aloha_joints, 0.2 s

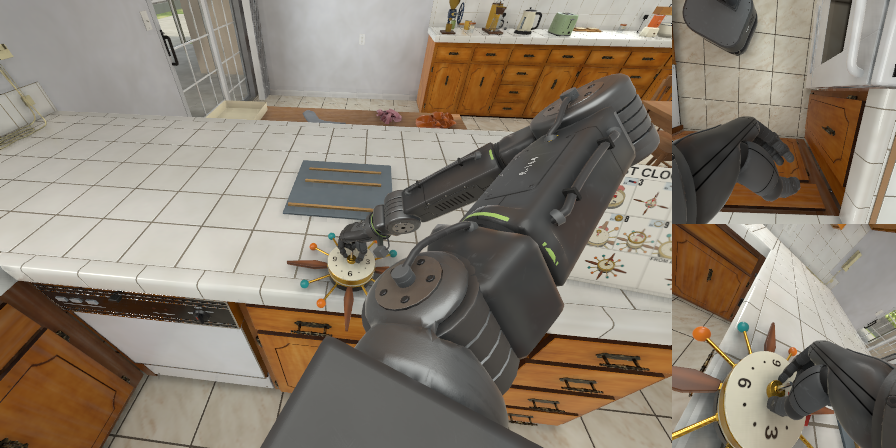R joints 51 118 -99 121 54 -7 33, 272 -493 68, 0 0 -100, 100 -1 0, 12, tips 13 22 105, 13 56 106, 5 36 62, -8 34 55, -18 33 50. L joints 11 97 -30 83 73 -62 -110, 382 714 170, 28 85 -44, 16 41 90, 21, tips 10 -18 104, 17 -47 105, 0 -56 107, -8 -34 51, -18 -31 46. Torso joints 849. Base. Head -62 43. Camera 91 -73 605, 35 -64 -68, -88 -47 0
[0.192, 1.699, -0.521, 1.444, 1.274, -1.078, -1.921, 0.26, 0.010, -0.018, 0.104, 0.017, -0.047, 0.105, 0.000, -0.056, 0.107, -0.008, -0.034, 0.051, -0.018, -0.031, 0.046, 0.890, 2.056, -1.730, 2.114, 0.941, -0.127, 0.569, 0.14, 0.013, 0.022, 0.105, 0.013, 0.056, 0.106, 0.005, 0.036, 0.062, -0.008, 0.034, 0.055, -0.018, 0.033, 0.050, 0.849, 0.000, 0.000, 0.000, -1.078, 0.750]

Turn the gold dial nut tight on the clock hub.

[0.192, 1.699, -0.522, 1.444, 1.274, -1.078, -1.920, 0.26, 0.010, -0.018, 0.104, 0.017, -0.047, 0.105, 0.000, -0.056, 0.107, -0.008, -0.034, 0.052, -0.017, -0.032, 0.046, 0.890, 2.057, -1.730, 2.114, 0.942, -0.127, 0.569, 0.00, 0.013, 0.030, 0.103, 0.013, 0.049, 0.104, 0.005, 0.037, 0.061, -0.008, 0.034, 0.056, -0.018, 0.033, 0.050, 0.849, 0.000, 0.000, 0.000, -1.077, 0.750]
